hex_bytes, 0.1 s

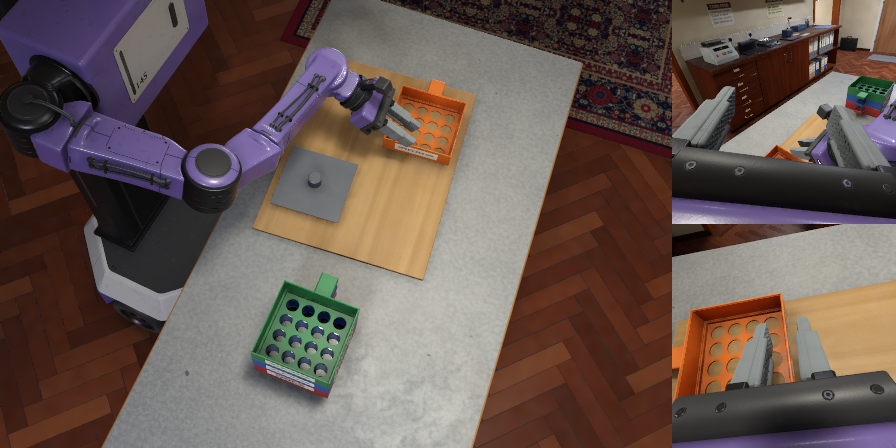R 180 1210 808, 79 55 -26, -31 0 -95, 27. L 131 956 982, 38 7 -92, -90 28 -34, 94. Base. Camera 2101, 3 89 45, 100 -3 0

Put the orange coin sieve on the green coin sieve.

7C9801869800800800B5F800800800800800800000800800800
